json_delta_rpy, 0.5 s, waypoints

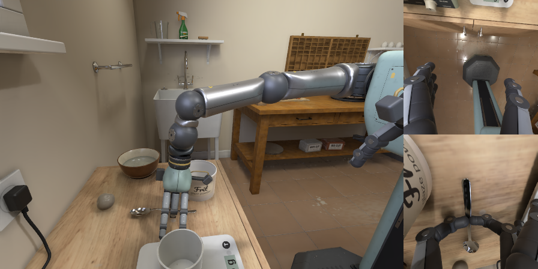R 737 -66 5, 16 13 -98, 2 99 13, 0, tips 0 -12 126, 23 103 129, 0 4 128, -23 91 138. L 392 182 249, 0 0 -100, 0 -100 0, 126, tips 0 76 145, 23 -74 147, 0 -74 147, -23 -74 147. Camera 717 367 413, -13 -92 -36, -99 14 1

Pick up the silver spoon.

{"right": {"position": {"x": -0.3, "y": -1.7, "z": 24.8}, "rotation": {"roll": -0.6, "pitch": -0.5, "yaw": -0.7}, "thumb": {"thumb_x": 0.0, "thumb_y": 0.0, "thumb_z": 1.4}, "index": {"index_x": 0.0, "index_y": -8.5, "index_z": 7.0}, "middle": {"middle_x": 0.0, "middle_y": -1.0, "middle_z": 1.4}, "ring": {"ring_x": 0.0, "ring_y": 2.7, "ring_z": -1.3}}, "left": {"position": {"x": 0.9, "y": 0.1, "z": -0.5}, "rotation": {"roll": 0.1, "pitch": 0.0, "yaw": 0.0}}}
